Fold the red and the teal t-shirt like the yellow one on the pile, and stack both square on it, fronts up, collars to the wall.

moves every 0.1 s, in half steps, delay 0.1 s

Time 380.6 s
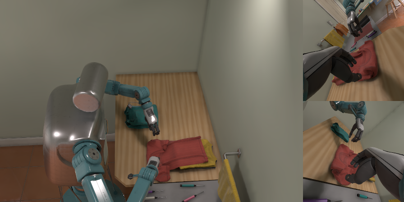C545 R510835467510598518530479593036t515521624i521572625m504573625e470786370 L507835531514598485450520584035t515478625i521428626m504428626e444822604

R517490498496522507500 L508490502502480508500
R517492498496520507500 L510494503501480505500
R518496501496518507500 L509496505501482505500
R516498500497516505500 L508498502501484505500
R515498502497514505500 L507498500500488504500
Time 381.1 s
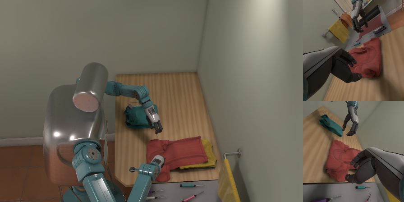C545 R514833466507599514547485587036t515521624i521572625m504573625e473786371 L509833532510599489435515575035t515478625i521428626m504428626e447823602

L504498500501492503500
hold
L500500500
R500500500
hold
B495500500
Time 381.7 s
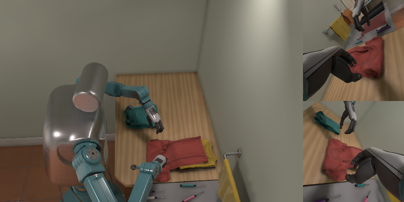C545 R515833467507599513550486586036t515521624i521572625m504573625e474787372 L510833532510599490433514573035t515478625i521428626m504428626e448823602

B483497500
B470495500
B465494500
B470495500
B485497500
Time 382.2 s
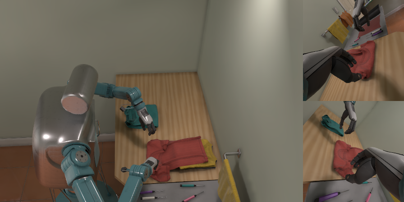C545 R501833462507599513550486586036t515521624i521572625m504573625e461786368 L496833527510599490433514573035t515478625i521428626m504428626e434823597

hold
hold
hold
hold
hold
